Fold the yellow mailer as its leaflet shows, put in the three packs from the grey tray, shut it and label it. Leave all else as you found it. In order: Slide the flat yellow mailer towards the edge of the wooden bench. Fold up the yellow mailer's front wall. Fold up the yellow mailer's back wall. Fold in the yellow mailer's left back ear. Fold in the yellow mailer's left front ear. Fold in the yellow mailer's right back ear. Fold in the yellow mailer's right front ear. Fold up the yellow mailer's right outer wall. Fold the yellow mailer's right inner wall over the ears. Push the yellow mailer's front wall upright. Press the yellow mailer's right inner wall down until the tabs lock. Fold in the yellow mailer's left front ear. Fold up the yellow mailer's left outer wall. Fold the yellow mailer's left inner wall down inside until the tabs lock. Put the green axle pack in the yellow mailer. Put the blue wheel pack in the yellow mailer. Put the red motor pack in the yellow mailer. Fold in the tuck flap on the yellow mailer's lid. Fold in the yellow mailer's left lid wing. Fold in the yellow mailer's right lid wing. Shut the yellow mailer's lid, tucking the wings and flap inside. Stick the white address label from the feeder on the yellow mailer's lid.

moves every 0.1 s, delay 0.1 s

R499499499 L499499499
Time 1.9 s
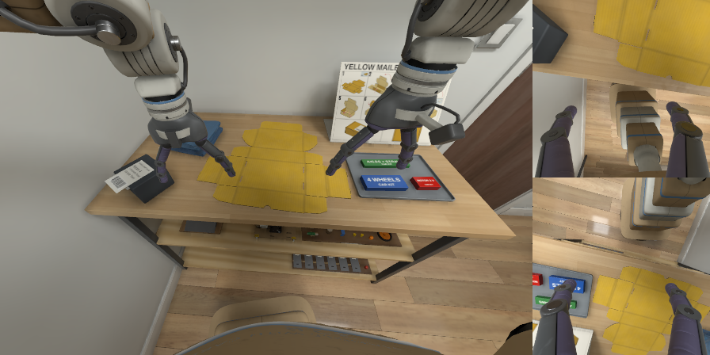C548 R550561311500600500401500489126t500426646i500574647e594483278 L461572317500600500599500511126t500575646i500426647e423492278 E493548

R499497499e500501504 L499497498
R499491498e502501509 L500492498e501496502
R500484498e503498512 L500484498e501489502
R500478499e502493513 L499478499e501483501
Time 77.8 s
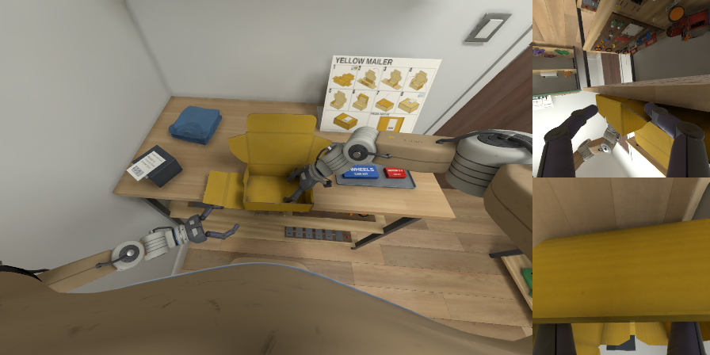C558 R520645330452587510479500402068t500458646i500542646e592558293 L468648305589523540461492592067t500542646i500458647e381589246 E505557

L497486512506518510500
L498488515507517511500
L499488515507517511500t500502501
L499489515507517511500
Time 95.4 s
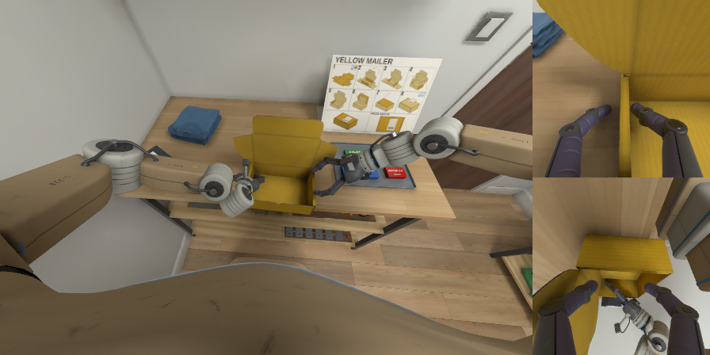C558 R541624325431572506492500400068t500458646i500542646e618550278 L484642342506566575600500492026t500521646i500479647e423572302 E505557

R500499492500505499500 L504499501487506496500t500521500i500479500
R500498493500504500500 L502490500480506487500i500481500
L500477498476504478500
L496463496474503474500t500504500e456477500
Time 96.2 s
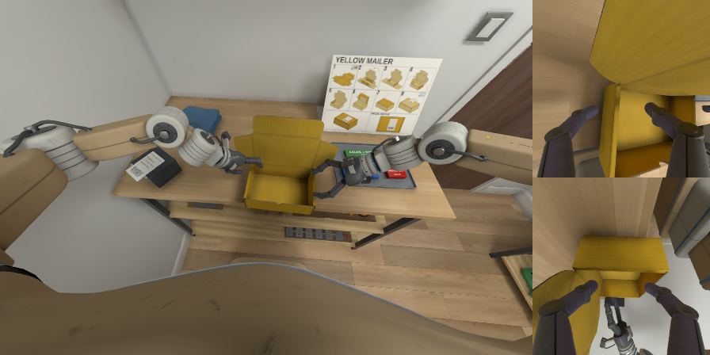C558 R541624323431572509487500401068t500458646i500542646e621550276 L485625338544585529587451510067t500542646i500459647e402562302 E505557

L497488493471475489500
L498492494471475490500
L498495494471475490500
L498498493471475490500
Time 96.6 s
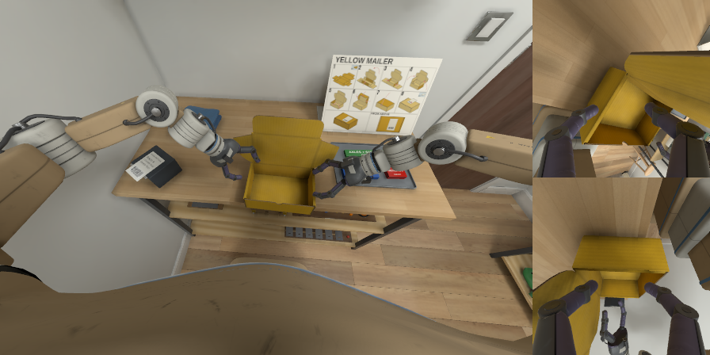C558 R541624323431572509487500401068t500458646i500542646e621550276 L484621335550586509567454558067t500542646i500459647e402561302 E505557

L498500492472475491500
L498503492472475491500
L498505493473476491500
L499506493472475490500
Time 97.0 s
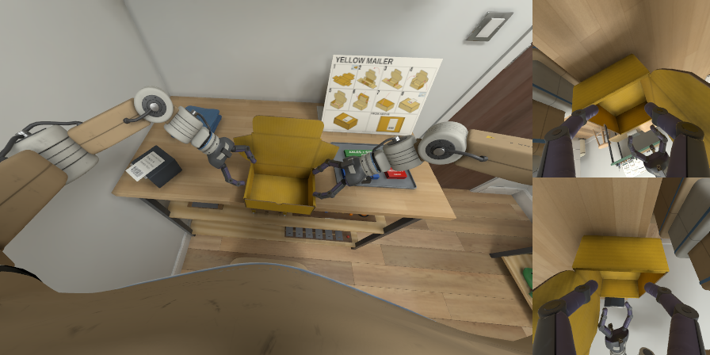C558 R541624323431572509487500401068t500458646i500542646e621550276 L484623332560580496536478591067t500542646i500459647e401565300 E505557

L499505493474477490500
L499503495483485494500
L499501497
hold
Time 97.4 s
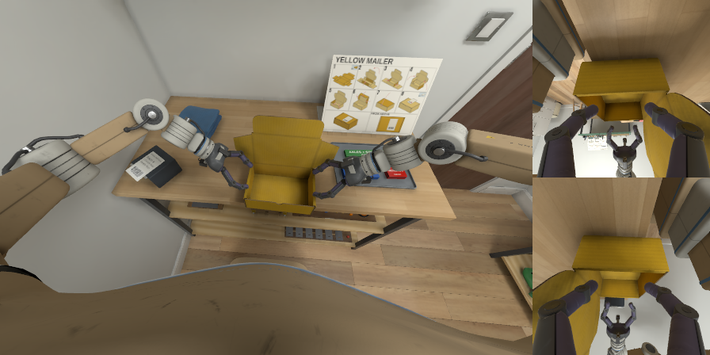C558 R541624323431572509487500401068t500458646i500542646e621550276 L484624331569572491513500599067t500542646i500459647e400569297 E505557

hold
R499505499 L500505498
R499511499 L499511498500500500500
R499513499 L499513498
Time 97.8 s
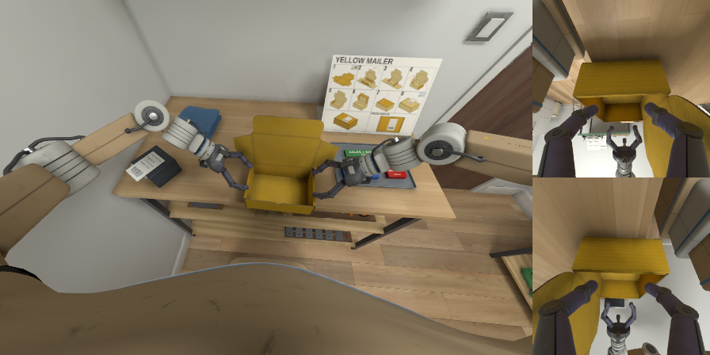C558 R541627323431572509487500401068t500458646i500542646e620552276 L484627330568572491513500599067t500542646i500459647e400570297 E505557

R499510499e495503504 L499509499
R499507499 L499507498
R500507498 L499508498
Rt500500501
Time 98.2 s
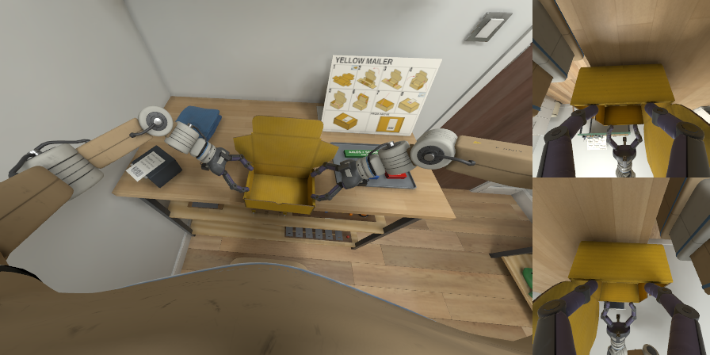C558 R540629324430571509487500401068t500457646i500542646e619552277 L484629331569572491513500599067t500543646i500459646e401571297 E505557

R501507498
Li500499501
Ri500501502
R501504498 L498504498t500500501
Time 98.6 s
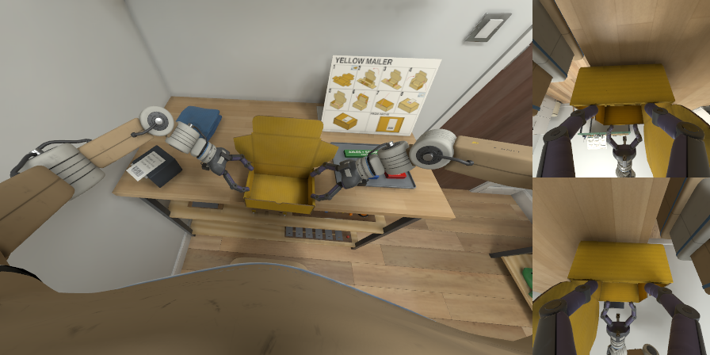C558 R540629324430571509487500401068t500458646i500542646e619552278 L484629331569571491513500599068t500542646i500458646e402571298 E505557

R501502499 L498502498500499501500
R501501502500499499500 L498502500
R500501505500499499500t500499500 L498502503500498501500t500501500i500499501
R500502510500499499500i500499501 L498502506500497501500
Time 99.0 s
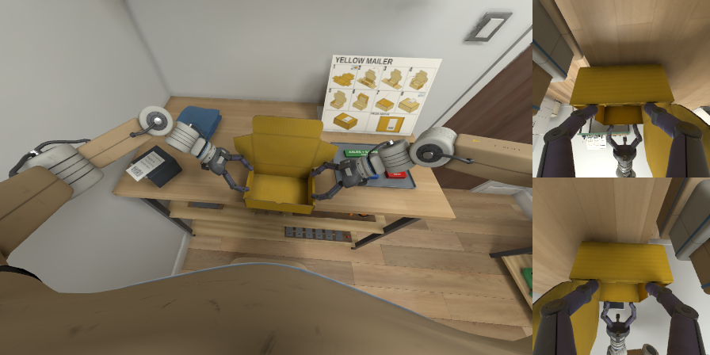C558 R540629325430571508489500401069t500459646i500544647e618552278 L484629332569572491513500599067t500541646i500457647e401571297 E505557

R500502514501498499500 L498502509
R501502513500498499500t500501500i500496500 L498502508500497501500t500503500
R501501510500499499500t500505499i500490499 L498502507t500504500i500502500
Rt500510499i500483498
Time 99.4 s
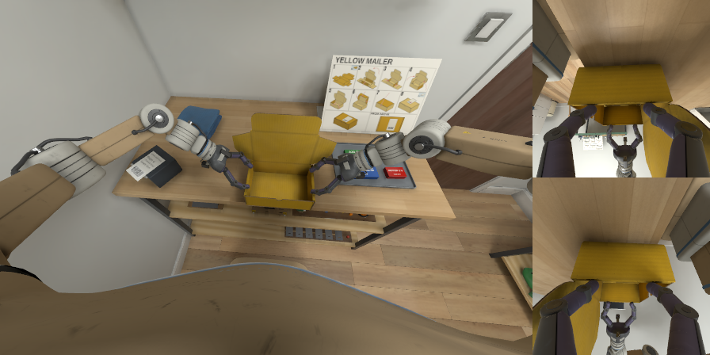C558 R541629330430572505491499400067t500461646i500544647e614551282 L484629335569572493510500600068t500540646i500455647e402570298 E505557

R501501502t500510498i500480497 Lt500505500i500503500
Rt500505499i500487498 Lt500505500i500503500
Rt500499500i500497500 Li500504500
R501500498t500497501i500503501 L498501500t500497500i500506500
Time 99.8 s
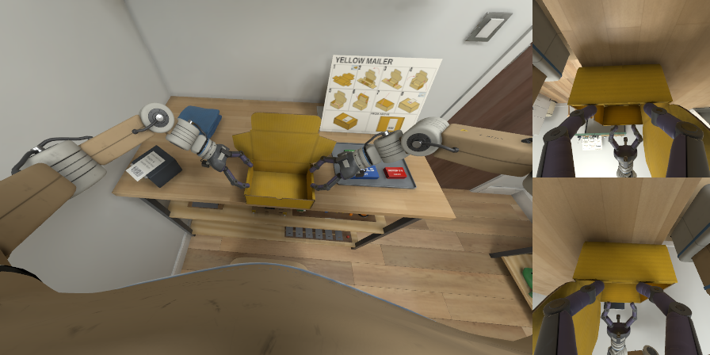C558 R541629331431572506491500400045t500467645i500529645e614551282 L484629335569572493510500600068t500541646i500456647e403570298 E505557

R502494498t500497501i500505501 L497494500t500496500
R505486498500500498500t500496501i500507501 L496487501502500501500t500495500i500505500
R519481493499500488500i500507501 L492484500509505505500t500496500i500505500
R534482488498501478500 L488486499516511509500t500499500i500502500
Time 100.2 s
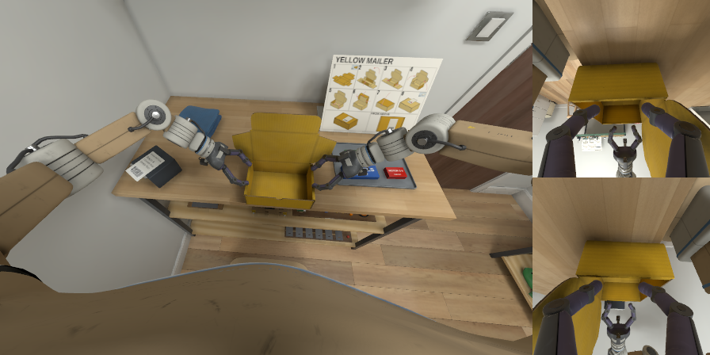C558 R544625329435576506491500400055t500463646i500535646e616547281 L482625335567574495512496599059t500537646i500462647e400568297 E505557

R548485485498502474500t500499500 L485488499520515512500t500487498i500521496
R554490486498504477500 L485489500521516512500t500499500i500503500
R559496488498506485500 L486489500521516512500t500489498i500516497
R562501491498508492500 L486490501520515512500t500506501i500493501
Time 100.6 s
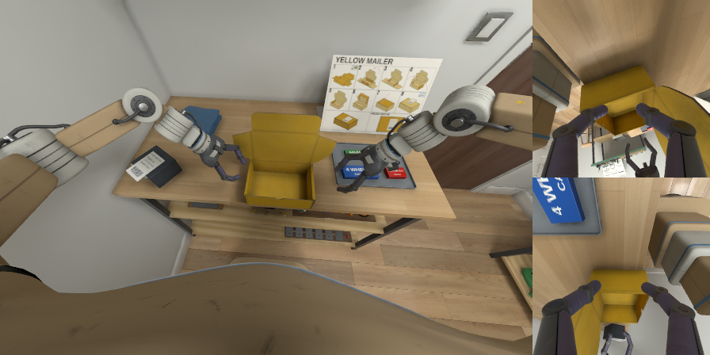C558 R566621324461592506485501401058t500462646i500537647e622537277 L476621336554584505535472589042t500531645i500472646e397562299 E505557

R563505492499509497500e522496477 L492494499513509508500i500494501
R562506492500509499500 L497497499
R562506492500509499500 Li500495501
R562506492500509499500
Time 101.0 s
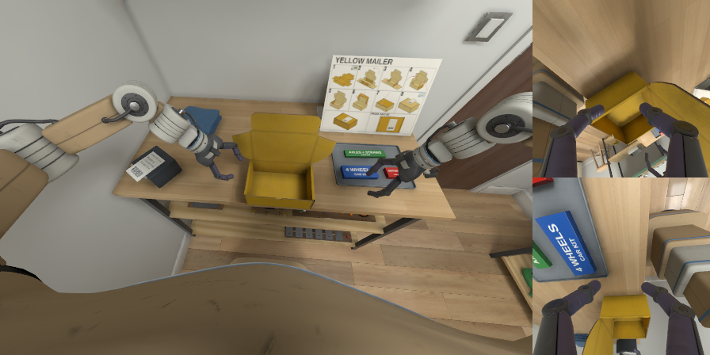C558 R591624322464593510473500404059t500462646i500537647e630536266 L473620336549587511544464582052t500535646i500466647e395561299 E505557

R562505493500510500500 L499499499
R561505493500510500500
R561506492500509499500
R561506492500509499500 L499499499500501500500
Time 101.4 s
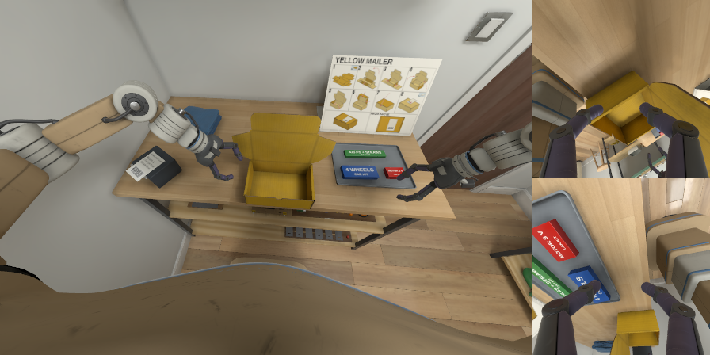C558 R617627319465593515460500408059t500462646i500537647e634538258 L473620337549587511544465582053t500535646i500466647e395561299 E505557

R559505493500509499500
R555504494500509499500
R535502496500506499500
R513500498
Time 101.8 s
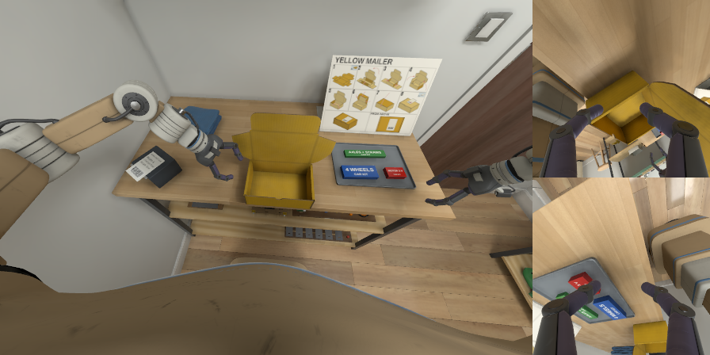C558 R638630317467593519450500413059t500462646i500537647e633540260 L473620337548587511545465582053t500535646i500466647e395561299 E505557

hold
hold
hold
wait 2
L500499499 B500499501
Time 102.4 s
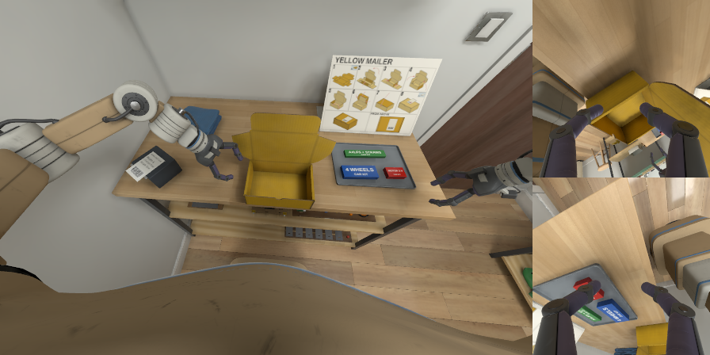C558 R639630317468593519450500413059t500462646i500537647e633540260 L473620336549587511545465582053t500535646i500466647e395561299 E505557

L500499500 B500498503
L501499501500501500500 B500498506
L502498501500502500500 B499497508
L502498502500502500500 B499496509
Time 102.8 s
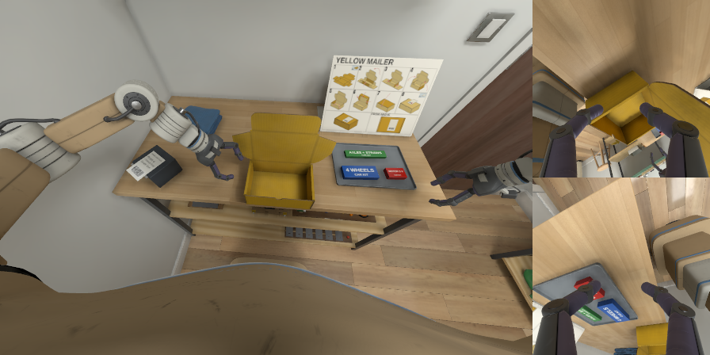C558 R639630317468593519450500413059t500462646i500537647e633540260 L474621337549587510546465582053t500535646i500466647e396560299 E505557

L504498502500502500500 B499496511
L505499502500502500500 B499495513
L504499503500503499500 B499494514
L505499504500503499500 B499493516
